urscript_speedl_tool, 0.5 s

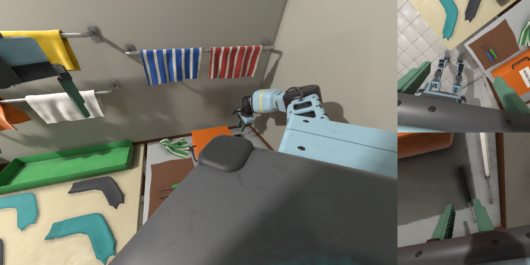R 279 545 694, -3 99 14, -25 -14 96, 32. L -266 137 181, 0 100 0, 58 0 81, 110. Base. Head -54 40. Camera 1417, 0 64 76, 100 0 0

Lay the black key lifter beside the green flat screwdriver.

speedl(in_tool([-0.002, 0.011, 0.094, 0.10, -0.01, -0.04]), a=5) # right
rq_move(188) # right
speedl(in_tool([0.000, 0.000, 0.000, 0.00, 0.00, 0.00]), a=5) # left
rq_move(0) # left
set_base([0.000, 0.000, 0.000])
set_head([0.00, 0.00])
